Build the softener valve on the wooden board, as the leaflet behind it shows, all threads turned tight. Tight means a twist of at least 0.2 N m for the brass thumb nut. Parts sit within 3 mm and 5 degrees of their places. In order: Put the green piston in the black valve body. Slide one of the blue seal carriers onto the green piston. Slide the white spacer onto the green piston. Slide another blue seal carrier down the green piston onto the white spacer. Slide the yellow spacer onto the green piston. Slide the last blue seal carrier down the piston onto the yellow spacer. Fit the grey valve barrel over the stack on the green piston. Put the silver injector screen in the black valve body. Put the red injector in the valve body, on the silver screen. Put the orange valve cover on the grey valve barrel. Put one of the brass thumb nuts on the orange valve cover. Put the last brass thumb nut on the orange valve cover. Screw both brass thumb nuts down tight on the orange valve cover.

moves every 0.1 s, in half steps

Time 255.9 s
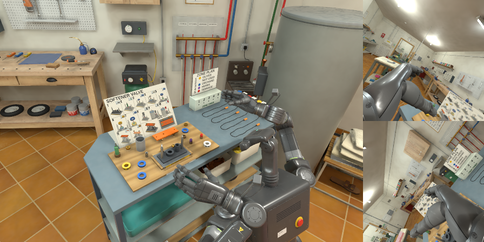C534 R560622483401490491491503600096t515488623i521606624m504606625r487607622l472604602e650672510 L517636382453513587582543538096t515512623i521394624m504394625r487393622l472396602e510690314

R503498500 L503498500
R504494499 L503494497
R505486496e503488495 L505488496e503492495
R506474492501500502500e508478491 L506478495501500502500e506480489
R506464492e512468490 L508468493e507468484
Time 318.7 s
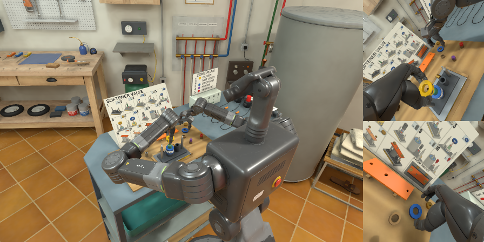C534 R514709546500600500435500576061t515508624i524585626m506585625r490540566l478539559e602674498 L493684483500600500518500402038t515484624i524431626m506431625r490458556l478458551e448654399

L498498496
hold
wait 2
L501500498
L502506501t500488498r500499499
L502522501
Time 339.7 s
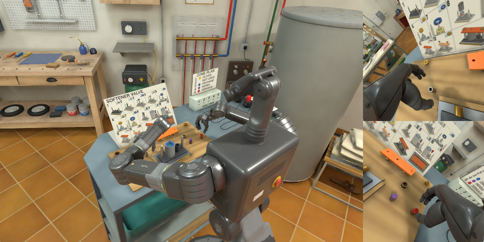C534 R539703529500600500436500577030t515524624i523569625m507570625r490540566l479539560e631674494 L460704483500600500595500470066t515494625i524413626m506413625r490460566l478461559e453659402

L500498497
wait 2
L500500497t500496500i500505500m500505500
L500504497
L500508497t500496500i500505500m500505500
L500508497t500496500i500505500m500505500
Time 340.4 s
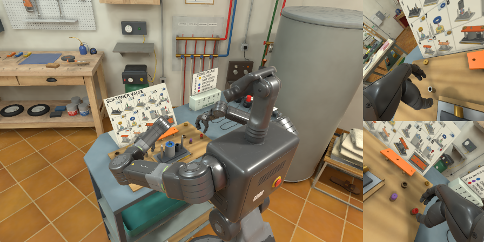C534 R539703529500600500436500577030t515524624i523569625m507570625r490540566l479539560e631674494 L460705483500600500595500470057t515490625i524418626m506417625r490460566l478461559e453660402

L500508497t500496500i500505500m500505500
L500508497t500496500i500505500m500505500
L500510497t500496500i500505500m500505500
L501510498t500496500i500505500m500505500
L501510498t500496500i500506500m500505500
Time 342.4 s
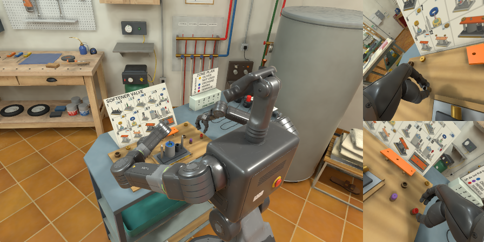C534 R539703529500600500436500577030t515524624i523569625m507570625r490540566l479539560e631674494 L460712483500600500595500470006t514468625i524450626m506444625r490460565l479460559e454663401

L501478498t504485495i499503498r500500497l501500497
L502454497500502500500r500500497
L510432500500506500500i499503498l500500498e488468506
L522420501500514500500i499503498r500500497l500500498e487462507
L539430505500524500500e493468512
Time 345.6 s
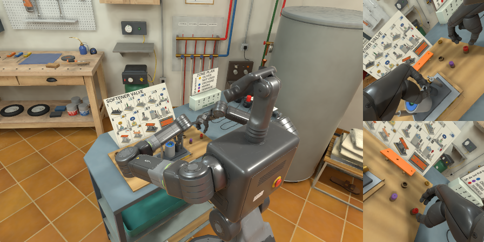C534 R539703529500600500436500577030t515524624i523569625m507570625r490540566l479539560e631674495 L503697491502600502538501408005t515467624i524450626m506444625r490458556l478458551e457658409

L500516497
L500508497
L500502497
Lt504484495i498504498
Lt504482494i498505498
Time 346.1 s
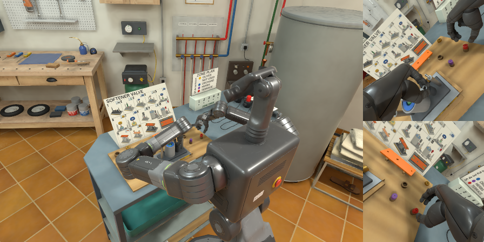C534 R539703529500600500436500577030t515524624i523569625m507570625r490540566l479539560e631674495 L503699491501600502538501408005t516467625i524449626m506444625r490457556l478458551e457659409

Lt504481493i498505497m499506497
R500500497t500503500i500498500m500497500 Lt503485495i499505498m500505498
R500512497t500506500i500496500m500495500 Lt501495499i500501500m500502500
R500524497m500495500 L500498497t500501500i500499500m501500500
R500532497t500505500i500496500m500494500 Lt500502500i500498500m500499499
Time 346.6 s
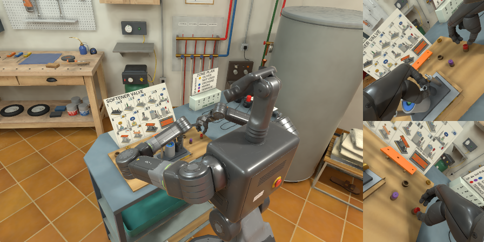C534 R539707529500600500436500577020t515530624i523566625m506565626r490540566l479539560e631675494 L503699491501600502538501408008t515469625i524449626m506444625r490457556l478458551e457659409

R500532497t500504500i500496500m500494500 Lt500502500i500498501m500498500
R500526497t500504500i500496500m500494500 Lt501501500i500496501m500497500
R500516497t499504500i500496500m500494500 L498496496t501504499i500492500m500494500r500501501l500501501
R500506497t499500500i500496501m500494500 L498478496t500509500i500484500m500489500r500500503l501502503
Ri500496500m500500499 L498458499t499513500i500481500m500485501r500501504l501502505
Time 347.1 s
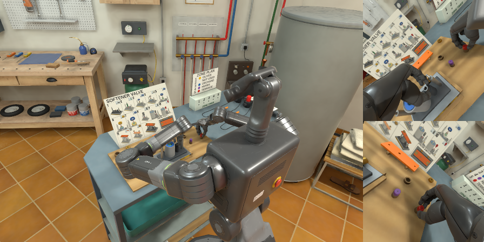C534 R540712529500600500436500577012t515531625i524560626m507557626r490540566l479539560e631677492 L503697491502600502538501408026t516476625i524437626m506434625r490458558l478460553e457659409

Ri500495500 L496434499i500483499r500502507
Ri500494499 L491424498500502500500t500504500m500494500
Rt501507498i500498499m500497499 L476430499500506500500r500501505l500500502e483456499
R500494497t502515496i499496498m499493498r500500498l500500498 L457452500500510500500t500499500i500499500r500500502
R498476496i499496498r500500497l501500497 L435480503500514500500r500500502l500500502
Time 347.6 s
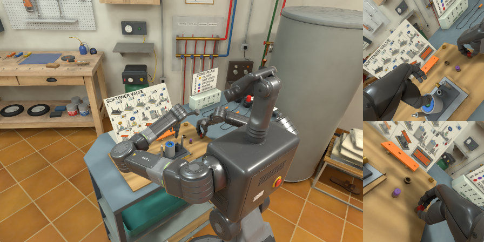C534 R540712529500600500436500577009t515533624i524558626m506557625r490540565l478539558e631677492 L496682492501600502534501406043t515482625i524424625m506425625r490460565l478461557e454650409

R493452492t502515495i498493497m499494497 L418504505500518500500
R478432476500498500500t502515495i498491497m500493497r500500497l501501497 L405522506499520502500l501500502
R460426457500496500500r500500497 L400532506499522502500
R444428442500494500500r500500497l500500498 L394536507500524500500
R435434433500492500500r500500497l500500498 L394536507500524500500
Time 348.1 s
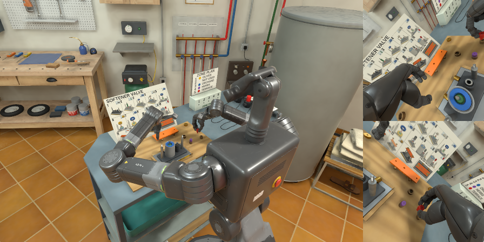C534 R531696520500600500434500575008t515534624i524558626m506557625r490540560l479540555e623675496 L472689494501600500515500401042t515482625i524424625m506425625r490460566l479461559e447651397

R429436428500492500500 L394536507502524501500
R430438427501494498500r500501497l500501498 L396536508502524501500
R430438427500494500500t501516495l500501498e402484513 L396536508500524503500
R432440428500492500500 L396534508500524503500
R434444432500492500500t502518494i498490496m499492496r499501499l500501499 L397536509500524503500
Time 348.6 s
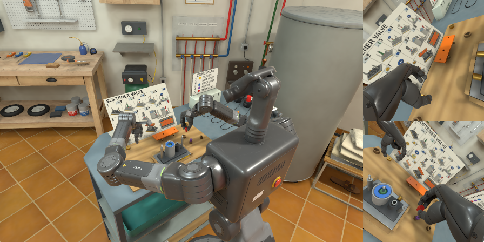C534 R513681502500600500429500570008t515534624i524558626m506557625r490541557l478541552e600673499 L444699497501600500494500400042t515482625i524424625m506425625r490460566l479461560e446652395

R440454437500494500500l500501499 L403536509500524503500
R450478447500496500500r499501499 L425540506500518503500
R462504458500496500500r500501499 L452542504500512503500
R478536473 L480530500
R489556484499498502500
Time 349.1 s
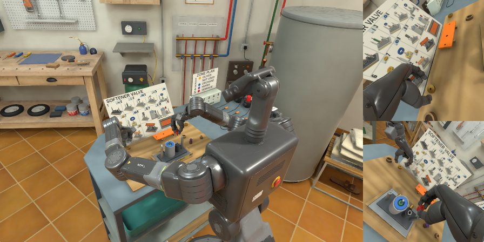C534 R502681491500600500427500568008t515534624i524558625m505556624r490542556l478542551e585672497 L430708498500600500483500402042t515482625i524424625m506425625r490460566l479461560e451654403

R498560493t502519493i498489496m500492496r500501500
R502548497 L501496498500500500500
R503526500m500491496 L501496498
Rt502519493
Ri497488495
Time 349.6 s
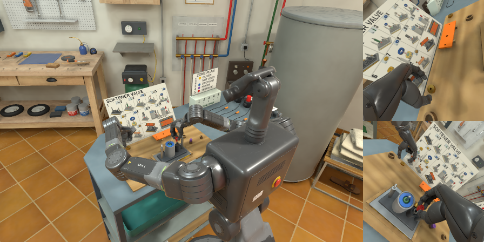C534 R502690491500600500426500568007t515534624i525558625m506556625r490543556l478542551e588677494 L430708498500600500483500402042t515482625i524424625m506425625r490460566l479461560e451654403

R501498498
Rt501513496i497491497m500494498
hold
Rm500494497
R504500501 L504498501
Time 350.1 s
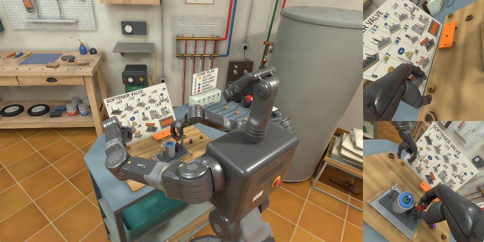C534 R502690491500600500426500568008t515534624i524558626m506556625r490543556l478542551e588677494 L430708498500600500483500402042t515482625i524424625m506425625r490460566l479461560e451654403

hold
hold
hold
R504498498502500501500
R505500496503500502500
R508506496504500505500
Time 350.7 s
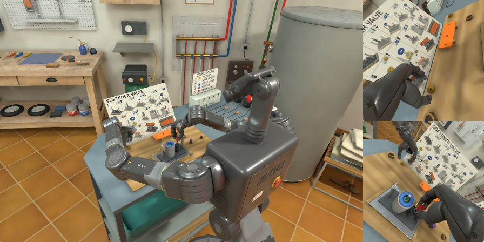C534 R502690491499600501426499568008t515534624i524558626m506556625r490543556l478542551e589677494 L430708498500600500483500402042t515482625i524424625m506425625r490460566l479461560e451654403

R508512496504500505500
R506518499502500504500
R503520500 L501496498
R503518500
R501512498
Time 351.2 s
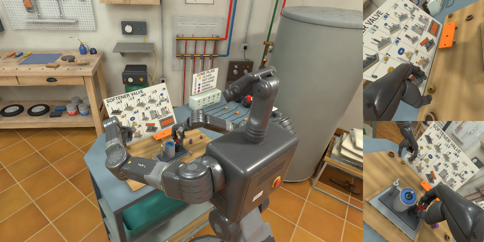C534 R503695491496600502426496568008t515534624i524558626m506556625r490543556l478542551e593680493 L430708498500600500483500402042t515482625i524424625m506425625r490460566l479461560e451654403

R501506498
hold
hold
Rt500511497i499493497m500495498
R503496500t500504499i500498499m500498499
Rt500499500i500501500m500501500
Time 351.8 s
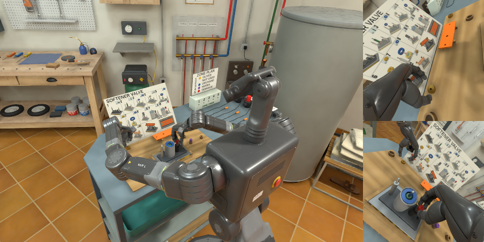C534 R503695491496600502426496568009t515533625i524558625m506556625r490543556l478542551e593680493 L430708498500600500483500402042t515482625i524424625m506425625r490460566l479461560e451654403

Rt500499500i499502500m500502500
R501498498t500498500i499502500m500502500
R501494498t500498500i500502500m500502500
R501480498t500495500i500506500m500507500r500499501l500499501
R502462501t500491500i500511500m500512500r500500503
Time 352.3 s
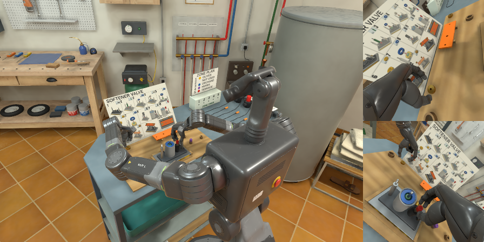C534 R503693491496600502427496568019t514528625i524564626m506562625r490542557l478541551e592680493 L430708498500600500483500402042t515482625i524424625m506425625r490460566l479461560e451654403

R497448510t501486500i500515500m500516501r500499504l501498505e479472517
R492448524500504500500t501484500i500516500m500518501r500497505l500499503e478466519
R482470547500506500500t500483500i500517500m500518500r500497504l501499506
R473502568498508499500t500485500i500515500m500516500r500498504
R468528584500510497500r500500502l501499504
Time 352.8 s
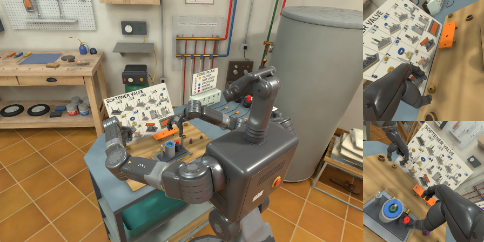C534 R498687502497600502429497571069t515505625i524589626m506589626r490539564l479539558e588674496 L430708498500600500483500402042t515482625i524424625m506425625r490460566l479461560e451654403

R465538592500510497500r500500502
R463542595498510499500
R463544595498512499500r500501501
R463544595500512500500r500501501
R466544590500510500500
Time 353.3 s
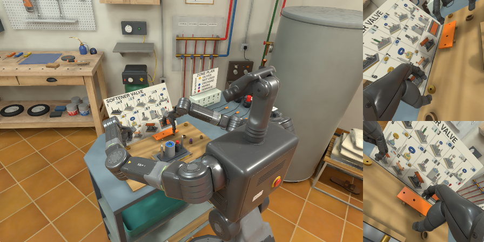C534 R488699526500600500437500577074t515502625i524591626m506591626r490540566l479539560e581671496 L430708498500600500483500402042t515482625i524424625m506425625r490460566l479461560e451654403

R474546571500508500500
R483544545501506498500
R494528521
R501510506
hold
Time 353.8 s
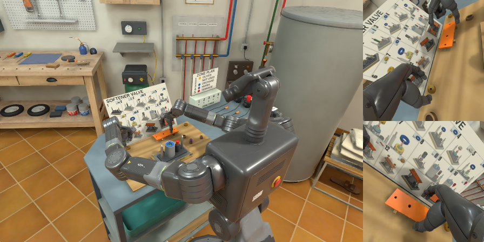C534 R485706534501600500439501579074t515502625i524591626m506591626r490540566l479539560e576670494 L430708498500600500483500402042t515482625i524424625m506425625r490460566l479461560e451654403

hold
hold
R501510498t500503500i500496500m501495500
R501520498500500503500
R503528500t500503500m500495500
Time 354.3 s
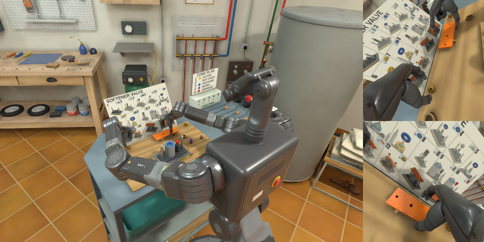C534 R485709534500600500439500579068t515504625i524588626m507587626r490540566l479539560e576671494 L430708498500600500483500402042t515482625i524424625m506425625r490460566l479461560e451654403

R503526500t500503500i500496500m500495500
R503526500t500503500m500495500e500504497
R501522498t500503500i500496500m500495500e498502499
R503516500t500503500i500496500m500494500
R501510498t500503500i500496500m500494500
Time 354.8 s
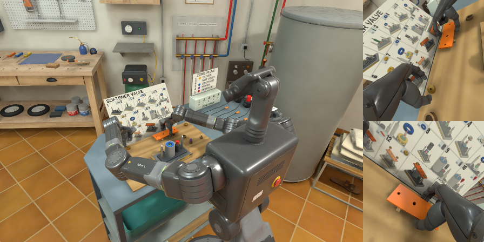C534 R485715534500600500439500579057t515508625i524582626m506579626r490540566l479539560e577673493 L430708498500600500483500402042t515482625i524424625m506425625r490460566l479461560e451654403

Rt500503500i500496500m500494500
Rt500504500i500495500m500499500
Rt500499500i500495500
Ri500495500
Rt500505500i500497500m500496499
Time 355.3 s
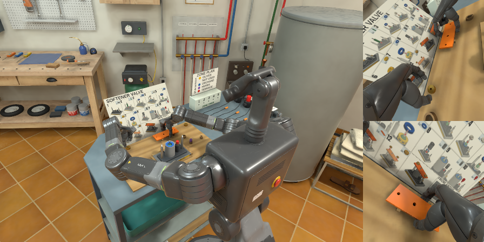C534 R485716534500600500439500579054t515507625i524576626m506577626r490540566l479539560e577673493 L430708498500600500483500402042t515482625i524424625m506425625r490460566l479461560e451654403

R503496500t501519498i499494498m500491497r500500498l500500498
R504480498t502529496i499489498m499487496r500500497
R502458497t502531495i499487498m499486496l501500497
R505434486t502531494i499485497m499484496r500500497
R509422472r500500497l501501497
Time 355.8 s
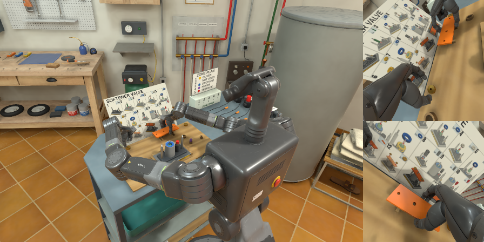C534 R486707533499600500439499579050t516511625i524576625m506576625r490540562l479539556e577671494 L430708498500600500483500402042t515482625i524424625m506425625r490460566l479461560e451654403

R517426448r500500497
R522438426t501531494r500500497l500500498
R525452408m500484495r500501497l500500498e514508501
R527454402e510508500
R528458398e504508495
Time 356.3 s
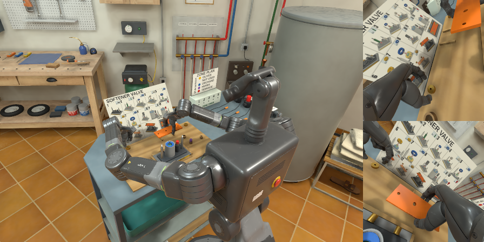C534 R491693512499600501439499579050t515511625i524576625m506576625r491541558l479540553e581672495 L430708498500600500483500402042t515482625i524424625m506425625r490460566l479461560e451654403

R527458395r499501498l500501498e494508491
R529458393e486506489
R527464399
R521484423
R513504450r500502499l500501499
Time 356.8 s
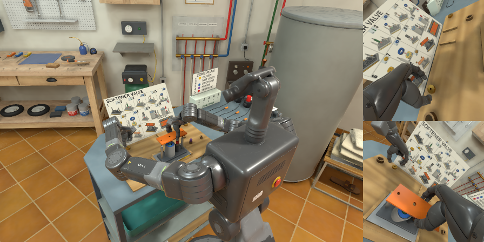C534 R497685489499600501439499579050t515511625i524576625m506576625r490542556l479541551e579674492 L430708498500600500483500402042t515482625i524424625m506425625r490460566l479461560e451654403

R507510475
hold
R503498500
hold
R503498500
hold
R502500501497498500500
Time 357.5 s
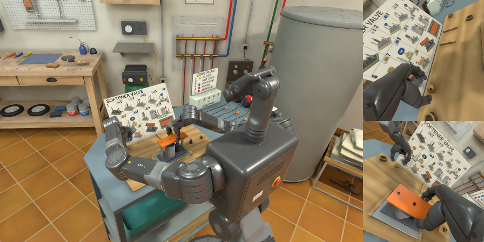C534 R497687487500600500439500579050t515511625i524576625m506576625r490543555l478542550e578676491 L430708498500600500483500402042t515482625i524424625m506425625r490460566l479461560e451654403

R503504502
R503506502499498502500
R503508500
R503508500
R503510500
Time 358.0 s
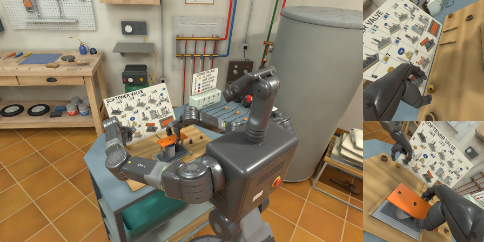C534 R497689488499600499438500579050t515511625i524576625m506576625r490543555l478542550e580677491 L430708498500600500483500402042t515482625i524424625m506425625r490460566l479461560e451654403

R503510500
R503510500
R503506500
R503502500
R502502501
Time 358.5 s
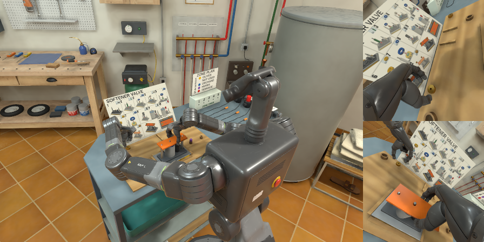C534 R497691488499600499438500579050t515511625i524576625m506575625r490543555l478542550e581678491 L430708498500600500483500402042t515482625i524424625m506425625r490460566l479461560e451654403

hold
R501500498
R501500496
hold
R504500498
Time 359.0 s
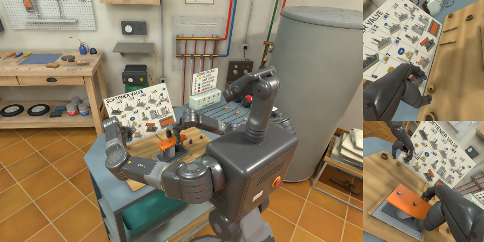C534 R497692488499600499438500579050t515511625i524576625m506575625r490543555l478542550e581678490 L430708498500600500483500402042t515482625i524424625m506425625r490460566l479461560e451654403

R506500499
R506500499
R504500501
R502502501
R502504501
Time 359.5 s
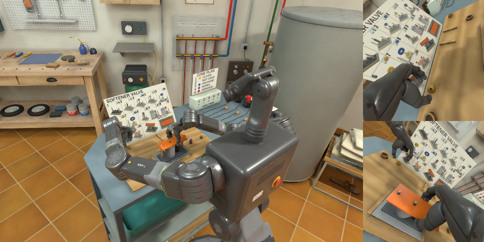C534 R497693488499600499438500579050t515511625i524576625m506575625r490543555l478542550e582679490 L430708498500600500483500402042t515482625i524424625m506425625r490460566l479461560e451654403

R501504498
hold
hold
Rt501516498i499493499m500492498 L504512498t500494500i500505500m500505500
R503498500t500499500i500499500m500499500 L504528498
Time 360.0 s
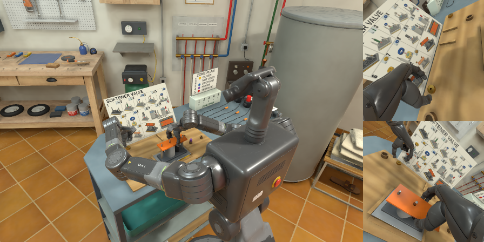C534 R497693488499600499438500579050t515510625i524576625m506576625r490543555l478542550e582679490 L430708498500600500483500402040t515481625i524426625m506426625r490460566l479461560e451654403

Ri500501500m500501500 L504538498t500494500i500505500m500505500
Rt500499500i500502500m500502500 L503536500t500495500i500505500m500505500
Rt500499500i500502500m500502500 L503528500t500495500i500505500m500505500
R503494500t500498500i500503500m500503500 L503516500t500495500i500505500m500505500
R503476500t500494500i500509500m500510500r500498504l501498502 L503506500t500495500i500505500m500505500
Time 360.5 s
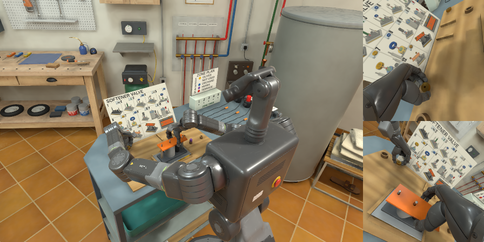C534 R497693488499600499438500579056t515507625i524579625m507579626r490543555l478542550e582679490 L431717498500600500483500402023t515473625i524434625m506435625r490460566l479461560e454658404

R502454501t500496500i500509500l500498505 Lt500495500i500505500m500505500
R503440512500496500500t500499500r500498507l500499504 Lt500499500i500505500m500500499
R508440529500490500500t500502500r500500504l500499506 L501504498t500496499i499501500m500501499
R516464555500482500500r500500504 Lt501488497i499504499m500505498r500500498l500500499
R522494577500476500500r500500502l501500504e556482533 L502500497t501480494i498507497m500509497r500500497l500500497
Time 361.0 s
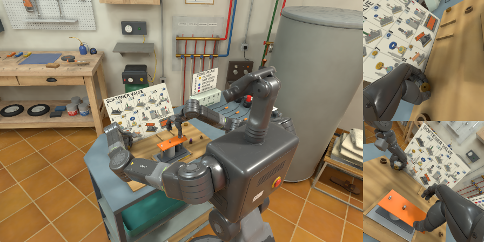C534 R499681494499600499433500574068t515505625i524587625m507588625r490541563l478539558e582673494 L431717498500600500483500402020t516472625i524437626m506436625r490460566l479461559e454658405

R527520596500470500500t500501500r500500502 L509478494500502500500t502475492i498511496m500511496r500500497
R530530606500468500500r500500502 L520452490500508500500r500500497l501500497e477482477
R532536610502466501500 L546434480502518501500t502477492r500500497e468478460
R530538606502464501500r500499501 L572436465500528500500t501484495i499507498m499509497r500500497l501499498
R530538606502464501500 L590440458500536500500t501482494i499508497r500500497l500499498
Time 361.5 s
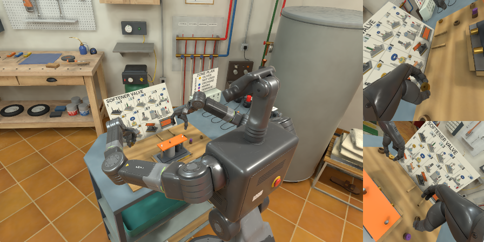C534 R505689520500600499415501552067t515505625i524587625m507588625r490541566l479539560e599670500 L439706495499600500471500404018t515470625i524438625m507436625r490460561l479460555e448655397

R529538610502466501500 L594442456500538500500t501480494i499509497m499511496l500500498
R528538612502466501500 L596444457498540499500t501478492i498511496m500512495r500499497l500500498
R529538610502464501500 L596444457498540499500l500499498
R529536607502464501500 L593444458498538499500r500499498e490484487
R527536603503466500500 L590444458498538499500r500499498l500499499e492482491
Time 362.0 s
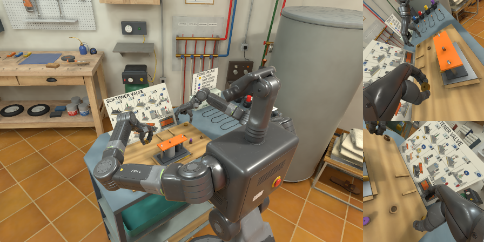C534 R512699548500600499403500523067t515505625i524587625m507588625r490540566l479539560e600665503 L462693484499600500441500419018t515470624i524438625m507437626r490459558l478459552e444652389

R522540580503474500500 L593444458498538499500e494482498
R516544555503482500500 L590446458500538497500
R509532527503490500500 L572468465498530499500i499510497m499512495r499498499l500499499
R504512508 L547494478500520500500
L526506489
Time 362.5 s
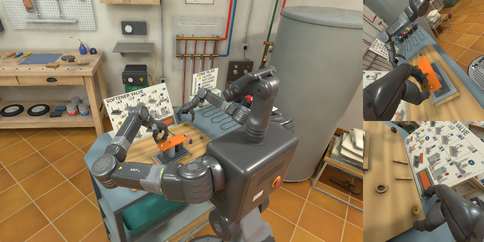C534 R516708562500600500400500509067t515505625i524587625m507588625r490540566l479539560e590661504 L481684476499600500422499438018t515470624i524438625m507437626r490457556l478458551e443650389

hold
L502498497
hold
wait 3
R501496496 L500498497
hold
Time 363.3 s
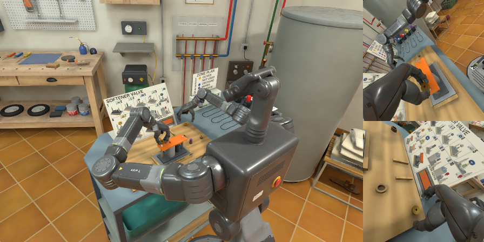C534 R516708561500600500400500509067t515505625i524587625m507588625r490540566l479539560e591661504 L483685475499600500421500439017t515470624i525438625m506437626r490457556l478458550e443651389

hold
hold
R501502498t500504500i500495500m500495500
R500506497
R500510497t500504500i500495500m500495500
R500512497t500504500i500495500m500495500 Lt502479493
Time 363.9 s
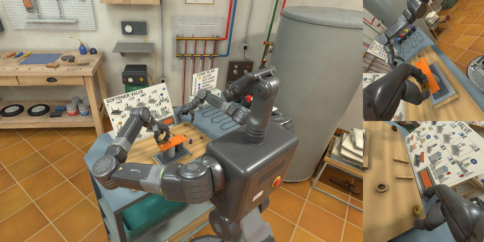C534 R516710561500600500400500509057t515509625i524582625m506582626r490540566l479539560e590661504 L482685475499600500421500439017t515470624i525438625m506437626r490457556l478458550e443651389

R501514496t500504500i500495500m500495500
R501514496t500504500i500495500m500495500
R501514498t500504500i500495500m500495500
R501514498t500504500i500495500m500494500
R500512497t500504500i500495500m500494500
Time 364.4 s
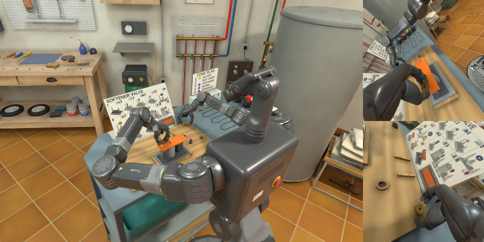C534 R515714561500600500400500509043t515515625i524574625m506574626r490540566l479539560e589663503 L482685475499600500421500439018t515470624i525438625m506437626r490457556l478458550e443651389

R501512496t500504500i500495500m500494500
R502510497t500505500i500495500m500494500
R502508497t500505500i500495500m500494500
R501504498t499505500i500495500m500494500
R500504497t499505500i500495500m500494500
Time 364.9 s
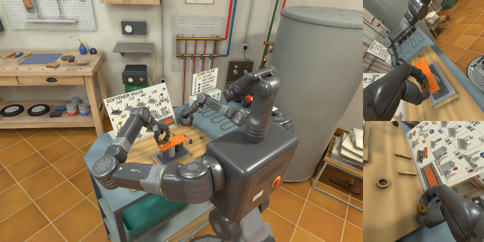C534 R515717561500600500400500509028t515522625i524566625m506564626r490540566l479539560e589664502 L482685475499600500421500439018t515470624i525438625m506437626r490457556l478458550e443651389

R500502497t500505500i500495500m500494500
R501504498t500506500i500495500m500494500
R501504498t500507500i500495500m500494500
Rt500503499i500495500m500499499
Ri500495500
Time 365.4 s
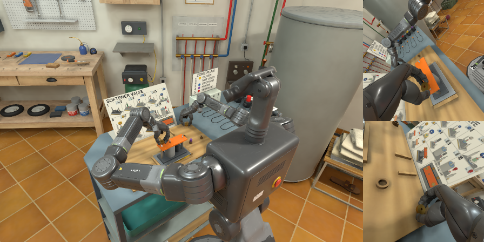C534 R515717561500600500400500509021t515523625i524559626m507560626r490540566l479539560e588663502 L482685475499600500421500439018t515470624i525438625m506437626r490457556l478458550e443651389

R501500496t500510498i499498499m500496498
R503480490499498502500t501518496i499495498m499491497r500500498l500500498 L501498498500502500500
R501458478500494500500t502525493i498492496m499488495r500500497
R496440452500484500500t502519495i499493497m499490496r500500497l501500497
R493442424500476500500r500500497
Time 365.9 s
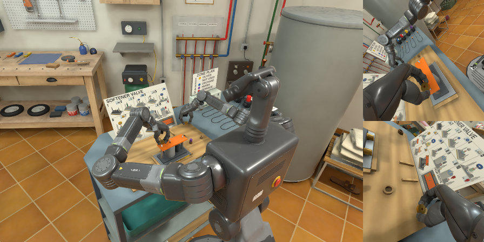C534 R515709555500600500400500502018t515526625i524559625m506559626r490540563l479539557e593664503 L483685475499600500420500440018t515470624i525438625m506437626r490457556l478458550e443651389

R492446406500470500500t502520495i498492497m499488495r500500497l501500498
R492450398500468500500t502522494i498491497r500500497l500500498
R492452398500468500500t502525493i498490497m500487494r500500497l500500498
R491452397497466500500l500500498e514500501
R491450397497466500500t501524493i498489496r500501497l500501498
